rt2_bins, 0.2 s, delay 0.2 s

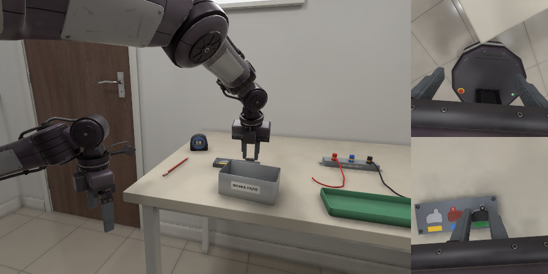R 738 -19 806, 31 19 -93, 53 -85 0, 26. L 294 88 723, 0 0 -100, 0 -100 0, 110. Camera 163 -444 1044, 64 72 -25, 75 -66 1

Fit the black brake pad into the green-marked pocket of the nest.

0 128 128 128 128 128 128 221 128 128 128 128 128 128 0
